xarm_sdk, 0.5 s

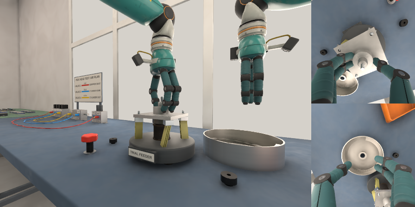R 561 -194 151, 0 -1 -100, -89 46 -1, 54, tips 0 -36 145, 12 35 146, -12 35 146. L 568 31 129, 0 0 -100, 84 54 0, 43, tips 0 31 145, 12 -30 146, -12 -30 146. Base. Camera 188 9 144, 99 10 -2, 10 -99 0
right.set_servo_cartesian([561.0, -194.1, 151.4, -179.5, -0.4, -117.3])
right.set_gripper_position(361)
right.move_thumb(0.0, -36.0, 145.0)
right.move_index(11.5, 34.7, 146.3)
right.move_middle(-11.5, 34.6, 146.2)
left.set_servo_cartesian([568.3, 31.3, 129.5, -180.0, 0.3, 122.9])
left.set_gripper_position(291)
left.move_thumb(0.0, 30.6, 145.1)
left.move_index(11.5, -29.7, 146.2)
left.move_middle(-11.5, -29.7, 146.4)
base.move(0.0, 0.0, 0.0)

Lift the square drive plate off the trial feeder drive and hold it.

right.set_servo_cartesian([560.8, -194.1, 151.6, -179.5, -0.4, -117.3])
right.set_gripper_position(365)
right.move_thumb(0.0, -35.3, 144.9)
right.move_index(11.5, 35.5, 146.1)
right.move_middle(-11.5, 34.0, 146.1)
left.set_servo_cartesian([568.1, 31.7, 127.1, -179.9, 0.3, 122.9])
left.set_gripper_position(158)
left.move_thumb(0.0, -1.6, 132.2)
left.move_index(11.5, -5.1, 138.3)
left.move_middle(-11.5, -4.9, 138.5)
